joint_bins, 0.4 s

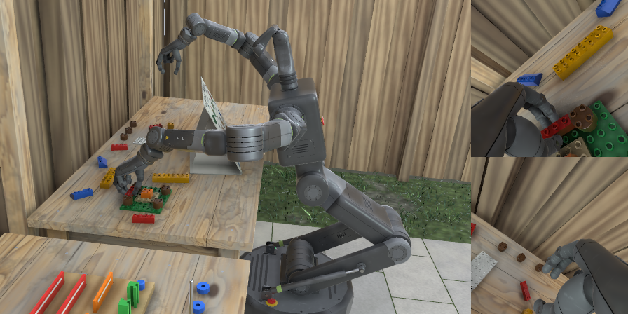R joints 145 46 -101 91 91 -81 45, 595 -232 287, 0 0 -100, 100 0 0, 38, tips 15 20 124, 24 73 125, 6 73 125, -10 40 66, -22 39 60. L joints -43 110 49 107 70 -46 45, 574 369 26, 2 0 -100, -100 2 -2, 14, tips 15 -31 124, 24 -61 125, 6 -61 125, -10 -42 56, -22 -41 51. Torso joints 115. Base. Camera 128 1681 724, 8 -92 -38, -99 -11 6

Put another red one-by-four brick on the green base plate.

128 128 128 128 128 128 128 100 128 128 128 128 128 128 128 128 128 128 128 128 128 128 128 144 113 131 120 175 124 52 98 128 137 128 128 119 128 128 119 128 128 129 131 128 130 132 128 128 128 128
